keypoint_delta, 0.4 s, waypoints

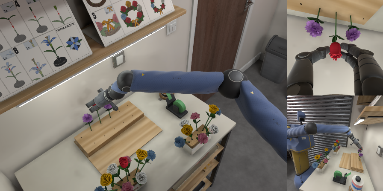R -315 937 869, -57 71 41, -61 -4 -79, 27, tips 0 -26 176, 15 24 178, -15 23 178. Base. Camera 1156, -4 72 70, 100 6 0

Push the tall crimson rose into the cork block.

R501462499491500489509501513t500510497i500491497m500490497 B500500500
